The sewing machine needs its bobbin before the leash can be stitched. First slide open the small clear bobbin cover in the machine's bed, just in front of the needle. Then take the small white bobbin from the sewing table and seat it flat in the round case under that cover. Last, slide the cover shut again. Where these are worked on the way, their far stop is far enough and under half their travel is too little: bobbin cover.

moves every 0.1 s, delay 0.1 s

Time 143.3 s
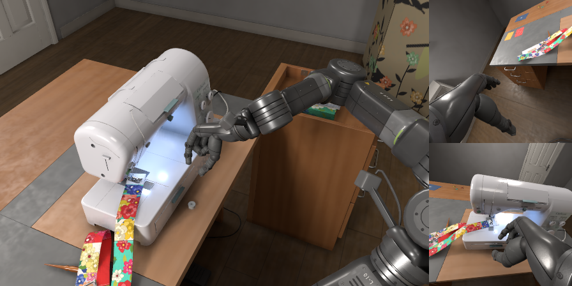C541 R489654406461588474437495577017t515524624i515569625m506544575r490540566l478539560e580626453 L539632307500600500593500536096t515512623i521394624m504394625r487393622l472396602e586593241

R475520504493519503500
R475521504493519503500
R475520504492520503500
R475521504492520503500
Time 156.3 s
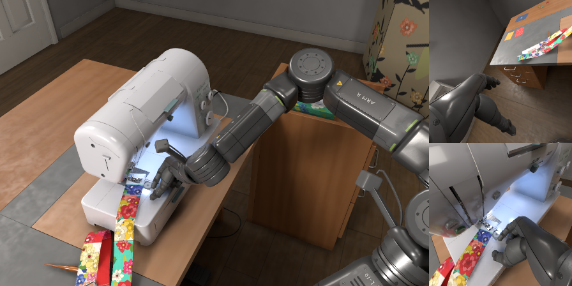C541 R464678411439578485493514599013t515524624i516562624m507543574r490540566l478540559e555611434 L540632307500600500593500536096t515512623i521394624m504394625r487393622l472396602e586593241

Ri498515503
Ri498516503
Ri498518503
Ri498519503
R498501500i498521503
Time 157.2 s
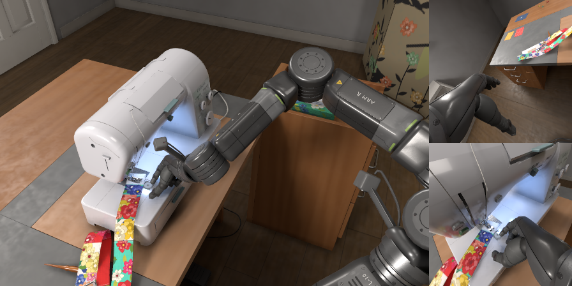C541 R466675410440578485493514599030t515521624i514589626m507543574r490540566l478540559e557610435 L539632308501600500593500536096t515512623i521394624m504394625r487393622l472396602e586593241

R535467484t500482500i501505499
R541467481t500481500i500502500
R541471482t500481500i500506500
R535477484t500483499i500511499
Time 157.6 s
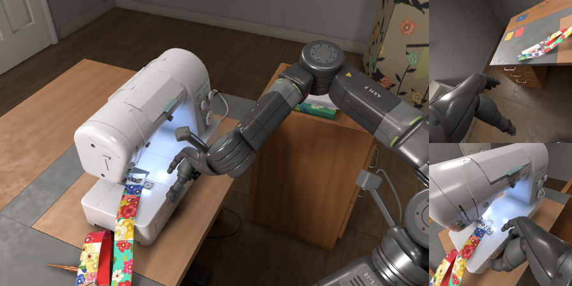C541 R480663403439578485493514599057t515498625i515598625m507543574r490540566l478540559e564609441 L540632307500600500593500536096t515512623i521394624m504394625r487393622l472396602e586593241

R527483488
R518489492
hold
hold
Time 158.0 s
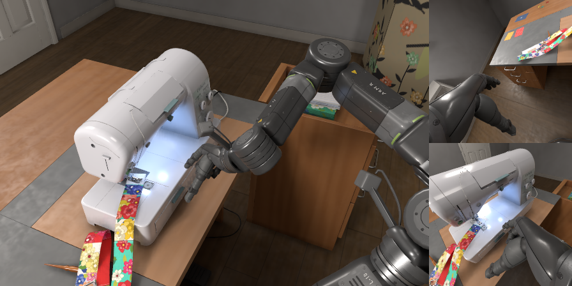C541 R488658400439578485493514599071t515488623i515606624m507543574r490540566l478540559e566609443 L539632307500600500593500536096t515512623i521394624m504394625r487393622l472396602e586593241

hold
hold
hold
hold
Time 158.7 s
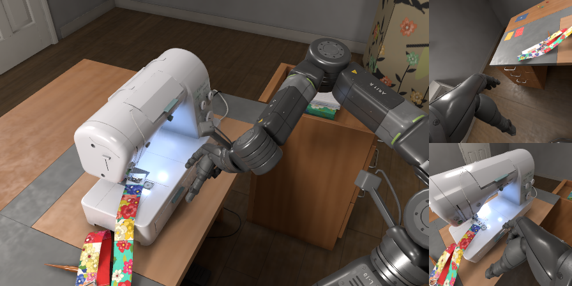C541 R488658400439578485493514599072t515488623i515606624m507543574r490540566l478540559e566609443 L539632307500600500593500536096t515512623i521394624m504394625r487393622l472396602e586593241

hold
hold
hold
hold
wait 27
done
